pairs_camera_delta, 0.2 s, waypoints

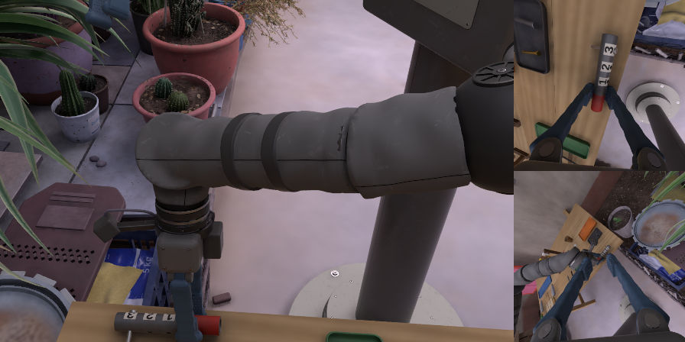R -187 -202 657, -9 99 -13, -68 4 73, 30. L -88 201 698, 0 89 45, 6 -45 89, 24. Camera 637, 0 -74 -67

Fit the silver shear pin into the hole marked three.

R: position x=+0 y=+0 z=+0 rotation rx=+0.0 ry=+0.0 rz=+0.1 | L: position x=+0 y=+3 z=+3 grip=+11
